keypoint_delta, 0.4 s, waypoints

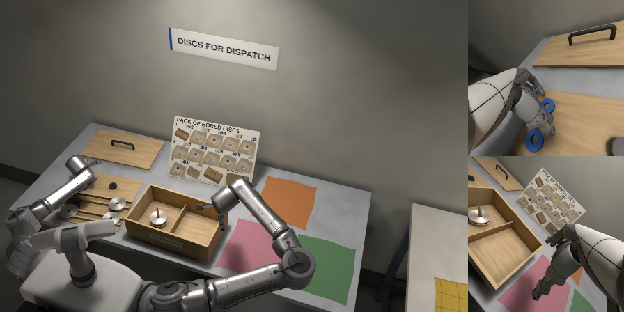R -23 1307 1075, 0 100 0, 3 0 100, 104, tips 9 -10 133, 25 112 135, 6 113 135, -11 113 131. L -666 1526 1479, 15 98 9, 48 0 -88, 29, tips 15 -19 122, 17 -82 124, 7 -47 80, -11 -44 72. Base. Camera 1539, 1 68 73, 100 -2 0

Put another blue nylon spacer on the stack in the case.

R500500500 L500505500t500500501i499500500m500500500r500500500 B500500500
